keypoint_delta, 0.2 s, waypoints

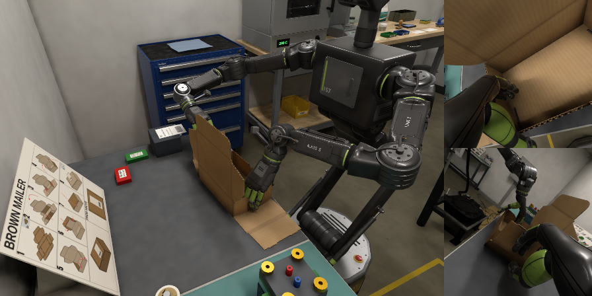R -70 598 948, 23 90 -37, 47 -44 -77, 19, tips 16 34 121, 23 68 124, 6 68 123, -10 40 64, -22 39 58. L 102 658 708, 16 97 19, 78 -25 58, 87, tips 14 8 123, 20 -98 126, 5 -92 125, -15 -94 121, -27 -94 107. Base. Camera 687, -2 56 83, 100 3 0

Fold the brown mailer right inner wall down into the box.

R512496476491510516511491483t499485503i501507501m500507502r500500502l500500502 L498510496508494508503503503t501497501i500501500m498493500r502501500l500500500 B500500500
